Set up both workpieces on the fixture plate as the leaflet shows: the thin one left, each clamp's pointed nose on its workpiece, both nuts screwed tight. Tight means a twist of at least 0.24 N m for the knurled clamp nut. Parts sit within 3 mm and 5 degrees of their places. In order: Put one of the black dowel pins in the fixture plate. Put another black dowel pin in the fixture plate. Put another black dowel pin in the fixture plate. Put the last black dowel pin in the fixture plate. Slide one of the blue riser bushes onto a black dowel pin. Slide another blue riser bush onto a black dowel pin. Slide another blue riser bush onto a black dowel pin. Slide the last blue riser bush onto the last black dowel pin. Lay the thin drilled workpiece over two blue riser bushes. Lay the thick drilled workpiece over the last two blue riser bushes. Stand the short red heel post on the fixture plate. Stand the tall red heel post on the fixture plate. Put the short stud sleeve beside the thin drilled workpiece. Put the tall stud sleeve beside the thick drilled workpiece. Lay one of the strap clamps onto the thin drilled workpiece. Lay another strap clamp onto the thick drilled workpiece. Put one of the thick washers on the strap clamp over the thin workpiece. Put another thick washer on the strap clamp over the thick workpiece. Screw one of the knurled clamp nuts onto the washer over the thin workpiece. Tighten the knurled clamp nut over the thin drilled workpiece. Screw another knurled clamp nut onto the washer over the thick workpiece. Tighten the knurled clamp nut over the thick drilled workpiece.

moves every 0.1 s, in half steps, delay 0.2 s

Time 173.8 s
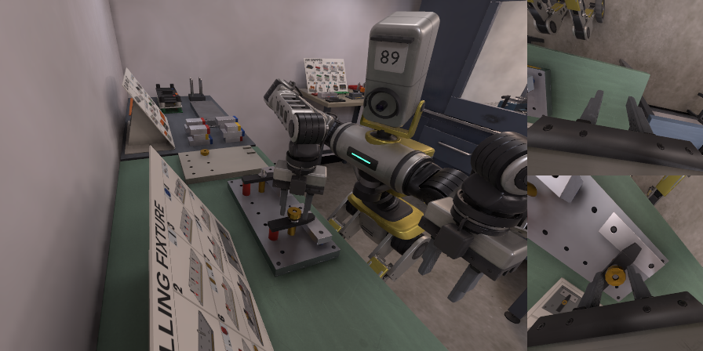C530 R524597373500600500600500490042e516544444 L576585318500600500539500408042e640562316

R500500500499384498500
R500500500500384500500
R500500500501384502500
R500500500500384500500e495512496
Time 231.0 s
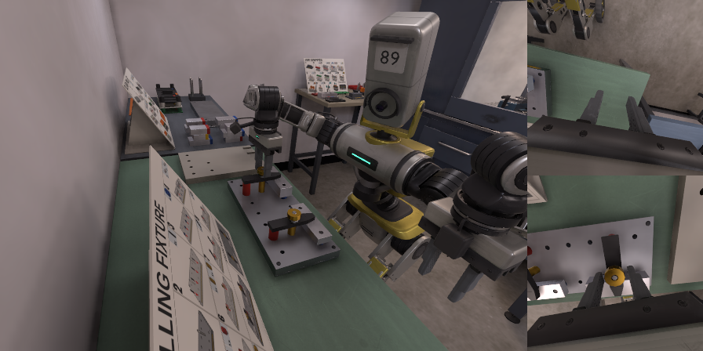C530 R505595419500600500443500582042e497557489 L576585318500600500539500408042e640562316

hold
hold
hold
R500500500500500500475
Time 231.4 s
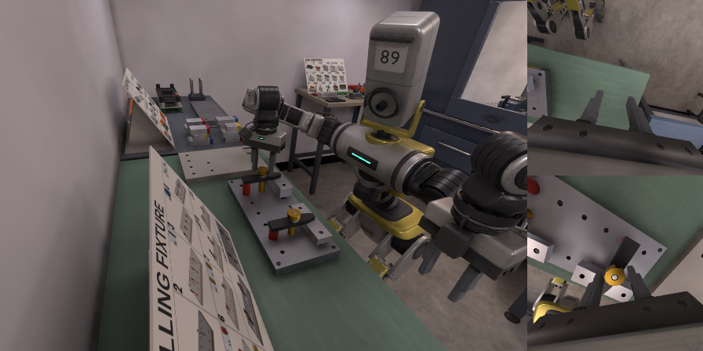C530 R505595419500600500409500542042e497559488 L576585318500600500539500408042e640562316

hold
hold
hold
R500500500500526500500
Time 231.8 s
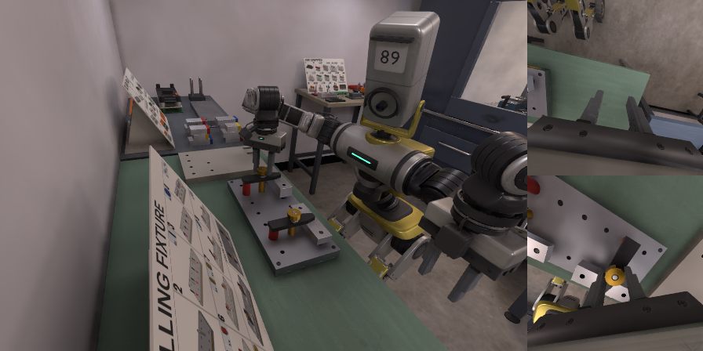C530 R505595419500600500409500542032e497559488 L576585318500600500539500408042e640562316

R500500500500570500500
R500502500500600500500
R500502500500608500500e509478504
R500502500500610500500
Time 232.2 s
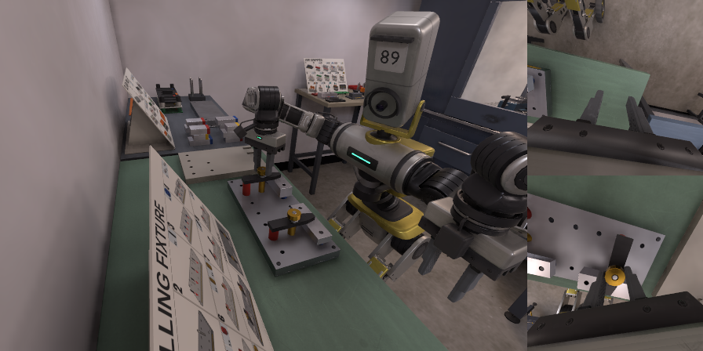C530 R505595419500600500429500570032e497559488 L576585318500600500539500408042e640562316

R498502501502610499500
R498502501502610499500
R498502501500610500500e509478504
R498502501500610500500
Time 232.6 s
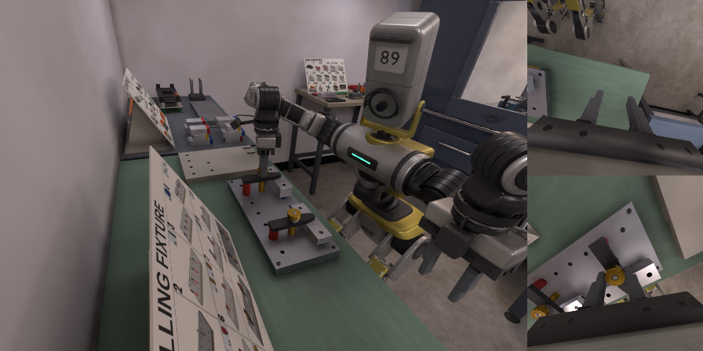C530 R505595419500600500504500600032e498555489 L576585318500600500539500408042e640562316

R498502501500610500500
R498502501500610500500e513476502
R498502501500610500500
R498502501500612500500
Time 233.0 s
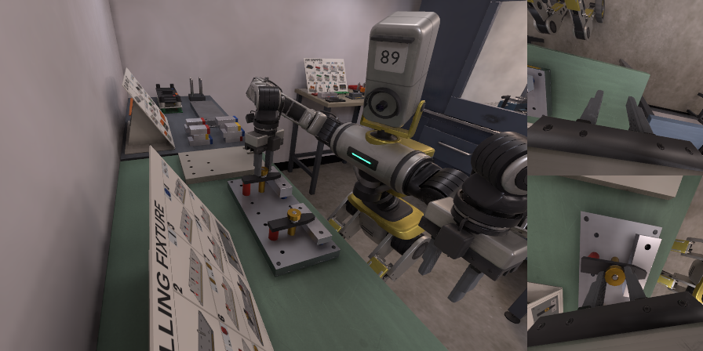C530 R505595419500600500577500564032e500550490 L576585318500600500539500408042e640562316

R498502501500612500500
R500502500500610500500e514474501
R501502502500610500500
R501502502500610500500
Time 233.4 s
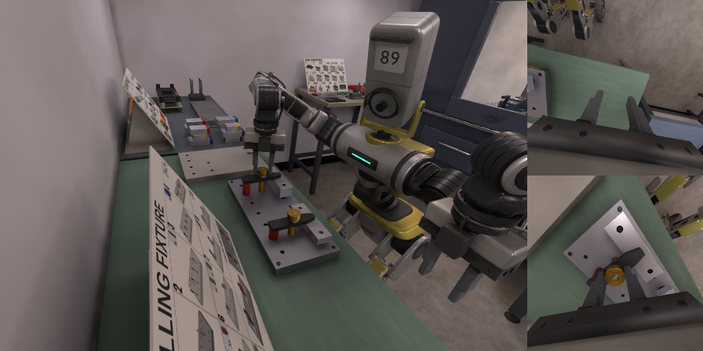C530 R505595419500600500599500485032e503546491 L576585318500600500539500408042e640562316

R501502502500610500500e518474500
R501502502500610500500
R500502500500610500500
R500502500500610500500e521472498
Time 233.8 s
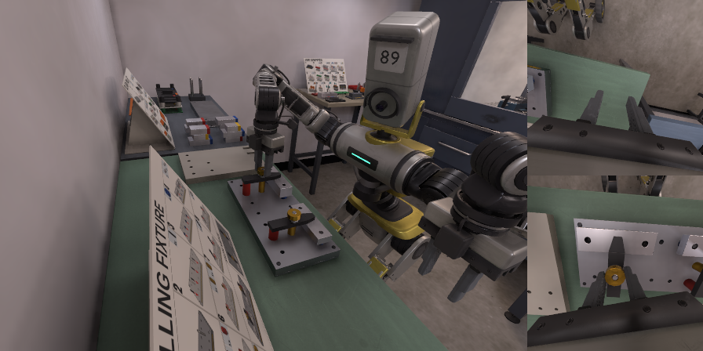C530 R505595419500600500555500417032e506540491 L576585318500600500539500408042e640562316

R500502500500610500500
R500502500500610500500
R500502500500610500500
R500502500500610500500e528470494
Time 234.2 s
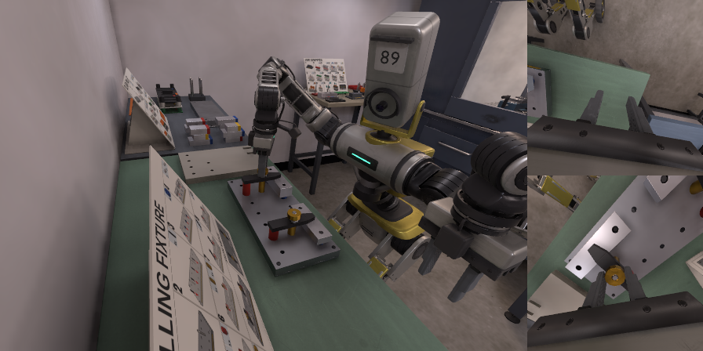C530 R505595419500600500475500403032e511534491 L576585318500600500539500408042e640562316

R500502500500608500500
R500500500500584500500
R500500500500540500500
R500500500500510500500
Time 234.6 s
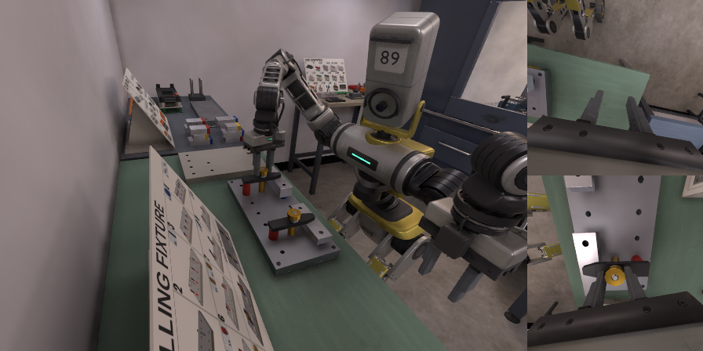C530 R505595419500600500413500451032e517528489 L576585318500600500539500408042e640562316

hold
hold
R500500500500536500500
R500500500500566500500
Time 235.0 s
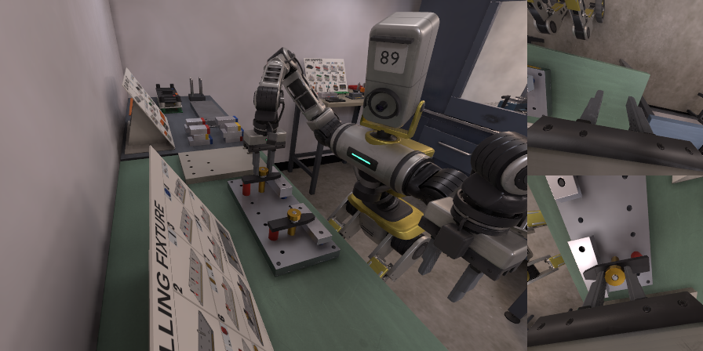C530 R505595419500600500408500460032e518526489 L576585318500600500539500408042e640562316

R500500500500548500500
hold
hold
R500500500500500500514
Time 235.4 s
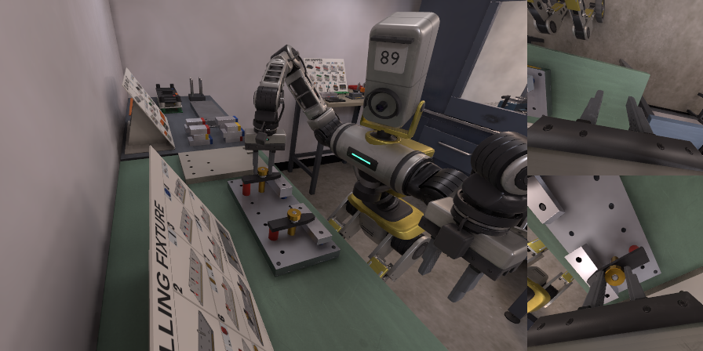C530 R505595419500600500400500491032e521524488 L576585318500600500539500408042e640562316

R500500500500500500510
hold
hold
R500500500500492500500
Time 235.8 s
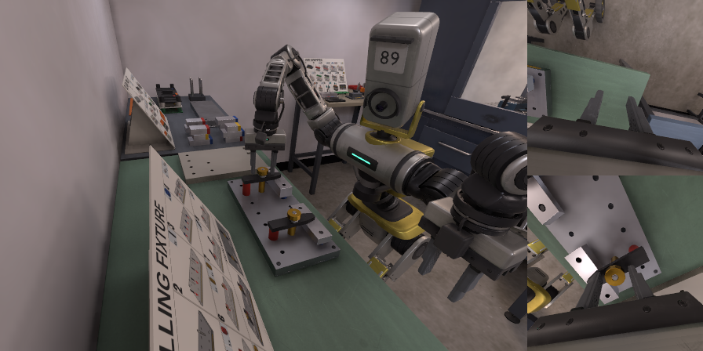C530 R505595419500600500400500491042e521524488 L576585318500600500539500408042e640562316

R500500500500454500500
R500502500500414500500
R500502500500398500500e473524510
R500500500500394500500
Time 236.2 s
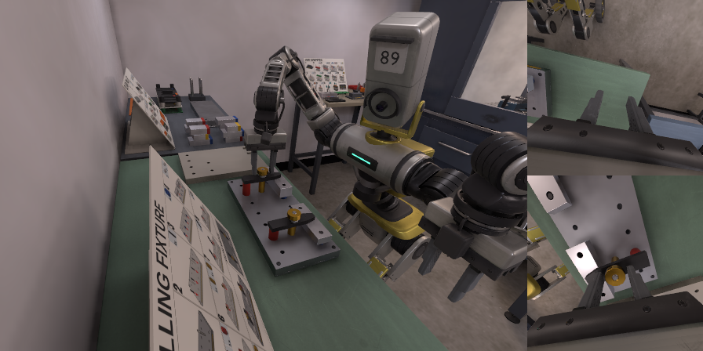C530 R505595419500600500405500468042e519525488 L576585318500600500539500408042e640562316

R500500500500392500500
R498500501500394500500
R500500500500394500500
R500500500500394500500e481524503
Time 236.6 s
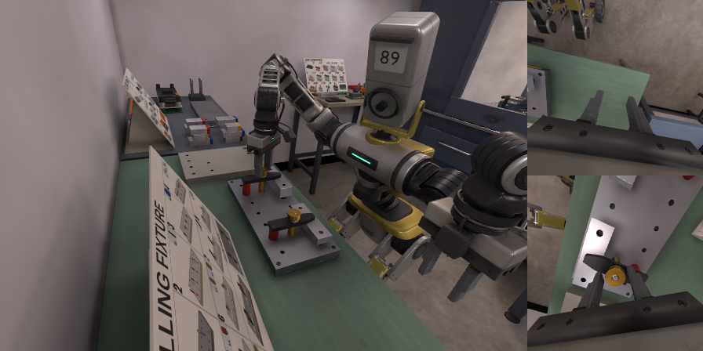C530 R505595419500600500458500409042e513531490 L576585318500600500539500408042e640562316

R500500500500392500500
R500500500500392500500
R499500498500394500500
R500500500500394500500e485520501
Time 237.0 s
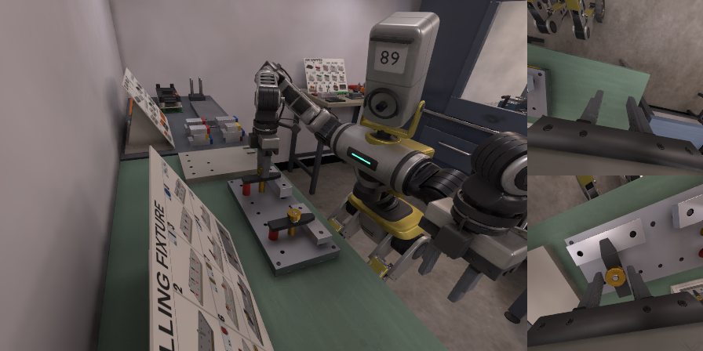C530 R505595419500600500537500407042e508537491 L576585318500600500539500408042e640562316

R500500500500394500500
R500502500500392500500
R500502500500392500500
R500500500500394500500e490520498
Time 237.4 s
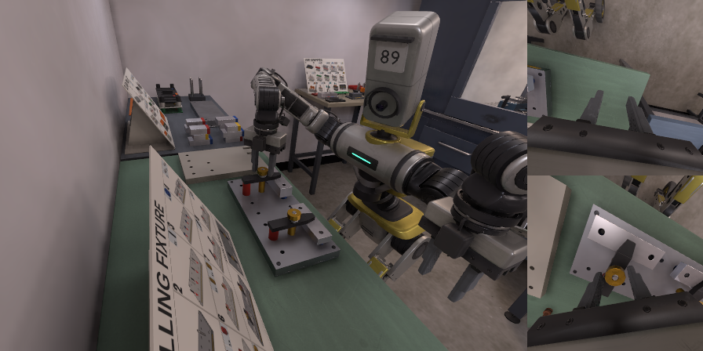C530 R505595419500600500593500463042e505543491 L576585318500600500539500408042e640562316

R500500500500394500500
R500500500500400500500
R500500500500438500500
hold
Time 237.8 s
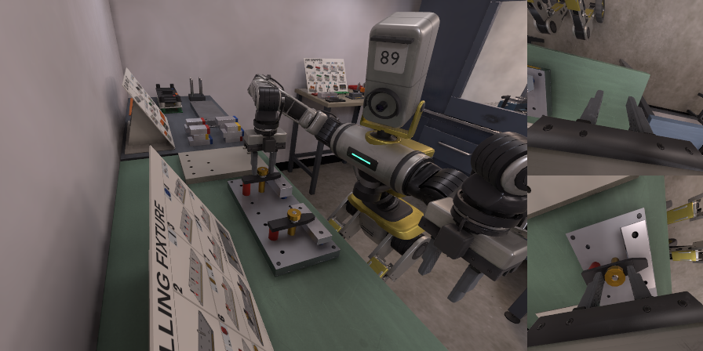C530 R505595419500600500591500542042e502548491 L576585318500600500539500408042e640562316

hold
R500500500500500500500
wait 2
R500500500500500500475
hold
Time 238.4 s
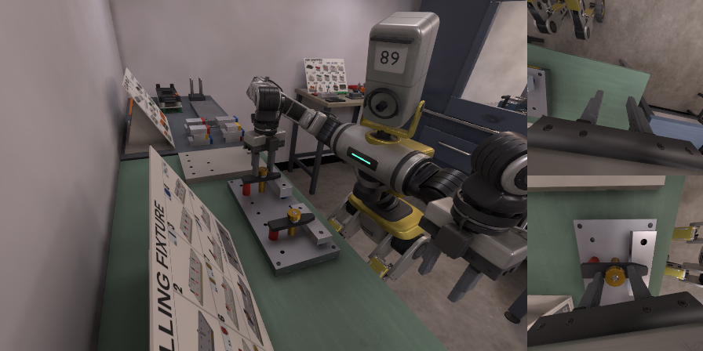C530 R505595419499600500582501557042e501550491 L576585318500600500539500408042e640562316

hold
hold
R500500500501508497500
R500500500499544498500e507486501
R500500500500580500500
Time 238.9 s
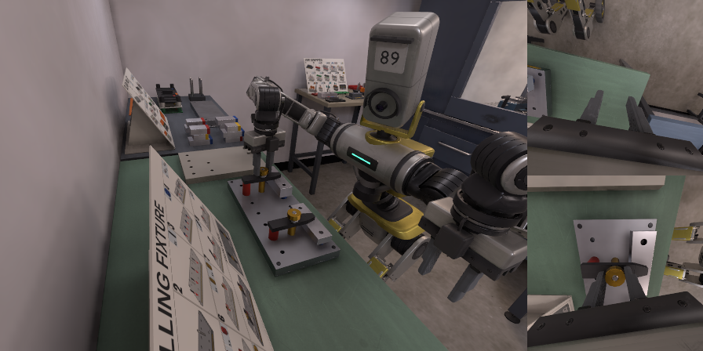C530 R505595419499600500582501557032e501550491 L576585318500600500539500408042e640562316

R500500500500598500500
R500500500500602500500
R500500500500600500500e513476500
R500500500500600500500
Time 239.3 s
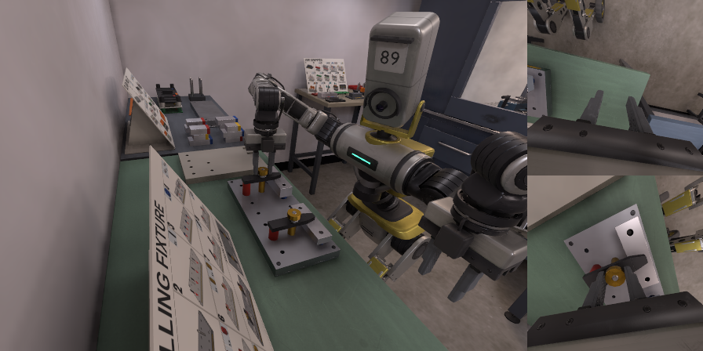C530 R505595419500600500600500510032e502547491 L576585318500600500539500408042e640562316

R500500500500602500500
R499500498500602500500e515476499
R499500498500602500500
R500500500500602500500
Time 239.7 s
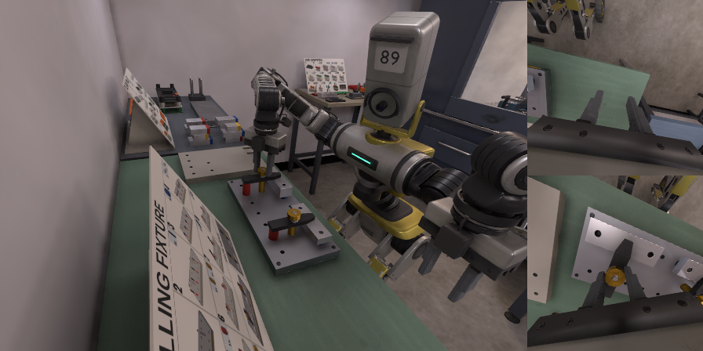C530 R505595419500600500578500438032e505542491 L576585318500600500539500408042e640562316

R498500501500602500500e520474499
R498500501500600500500
R498500501500590500500
R498500501500576500500
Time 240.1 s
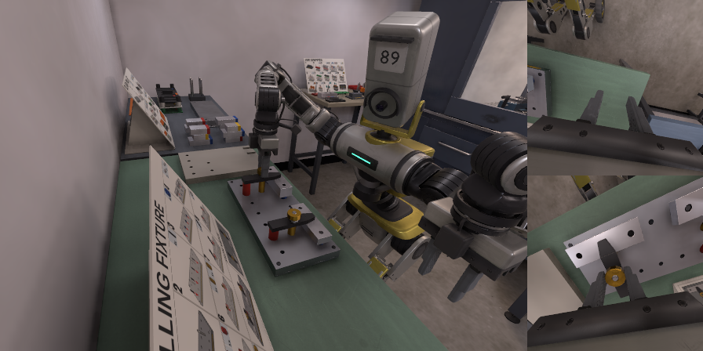C530 R505595419500600500513500401032e509536491 L576585318500600500539500408042e640562316

R498500501500560500500
R498500501500544500500
R498500501500526500500
hold
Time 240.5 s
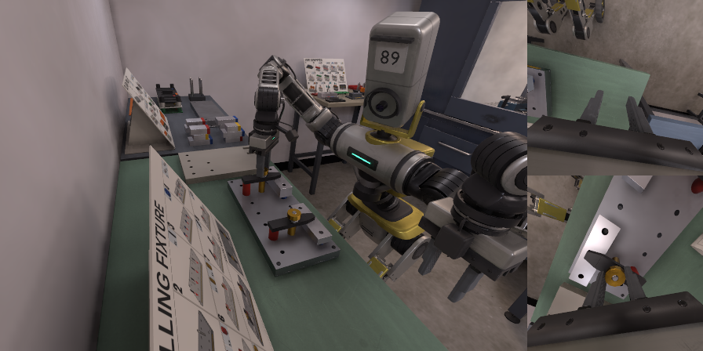C530 R505595419500600500458500409032e512533490 L576585318500600500539500408042e640562316

hold
R500500500500504500514
R500500500500504500508
hold
hold
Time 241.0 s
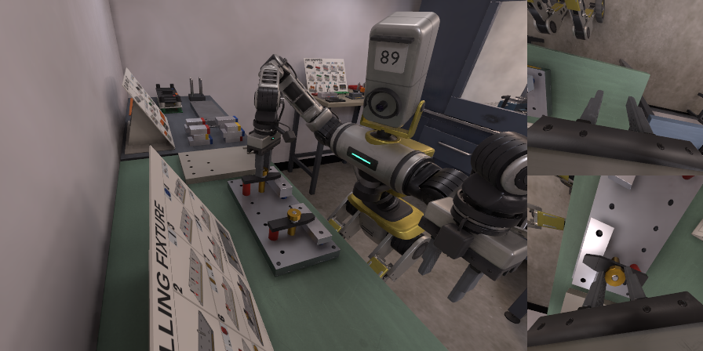C530 R505595419500600500449500414032e513532490 L576585318500600500539500408042e640562316

hold
hold
R500496500
R500478500
R500456500e516484501
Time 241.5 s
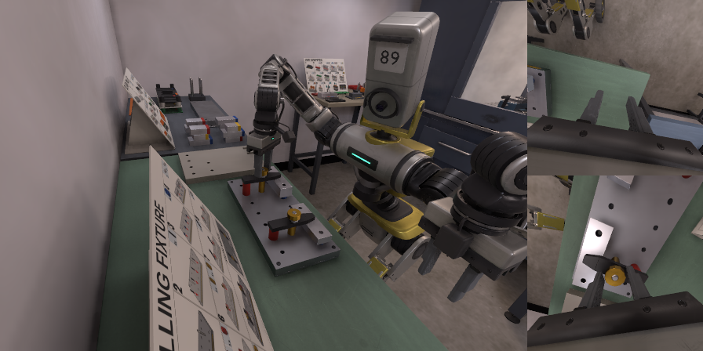C530 R505595419500600500447500415040e513532490 L576585318500600500539500408042e640562316

R502432504
R502412508
R501406515
R501410524
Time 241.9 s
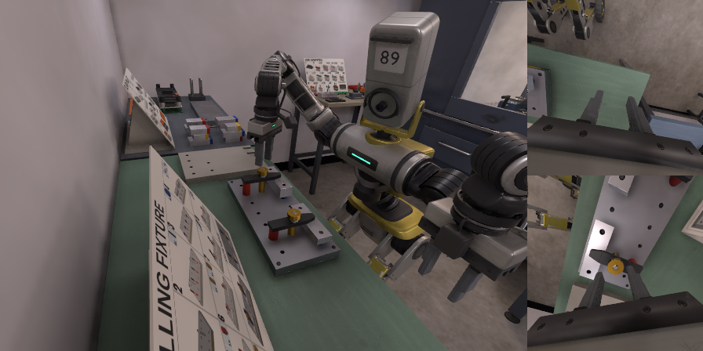C530 R505583420500600500447500415040e515529491 L576585318500600500539500408042e640562316

R504422546
R504438563500500500540
R505466577
R505490581
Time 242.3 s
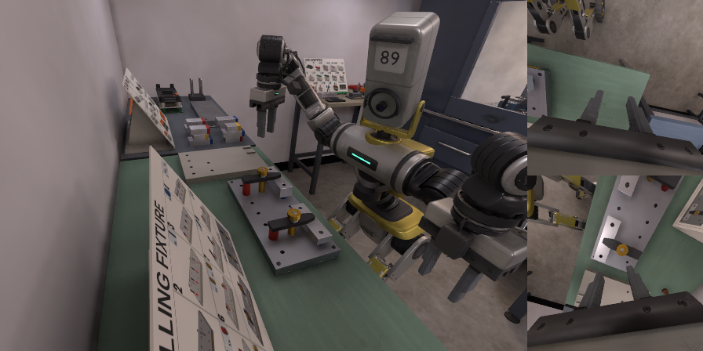C530 R506565427500600500447500415040e520526495 L576585318500600500539500408042e640562316

R504504571e512516561
R504508554
R504508534
R500508518
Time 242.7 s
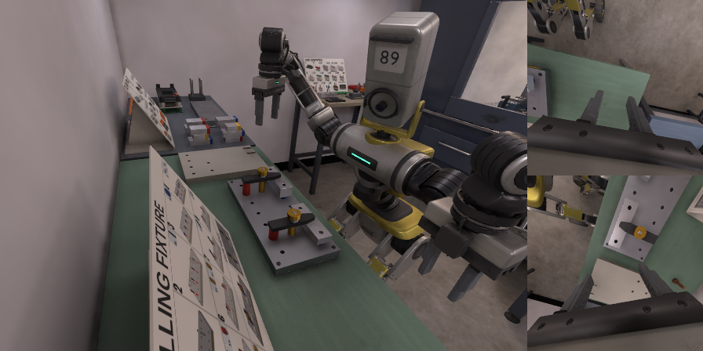C530 R507563443500600499447499415080e523528509 L576585318500600500539500408042e640562316

R501506506
hold
R500500500
hold
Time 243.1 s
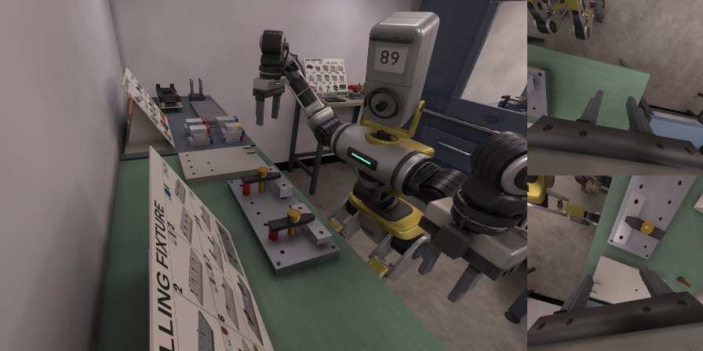C530 R507564447500600500447500415080e523531514 L576585318500600500539500408042e640562316

hold
hold
hold
hold
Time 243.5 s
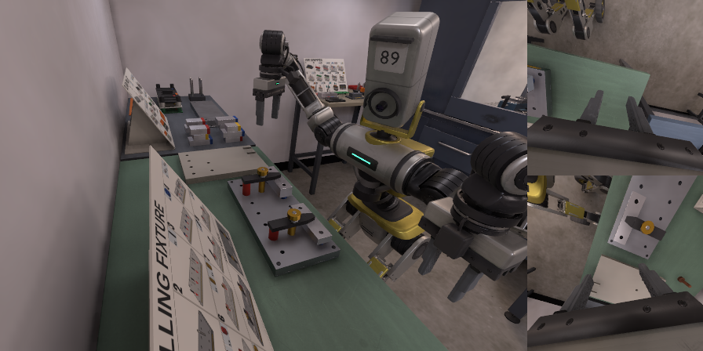C530 R507564447500600500447500415080e523531514 L576585318500600500539500408042e640562316

hold
hold
hold
hold
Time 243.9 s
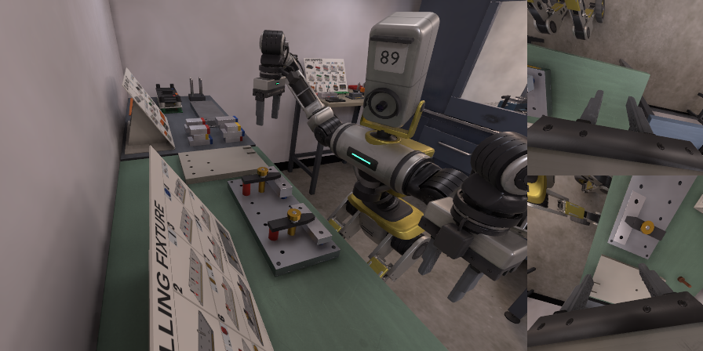C530 R507564447500600500447500415080e523531514 L576585318500600500539500408042e640562316

done
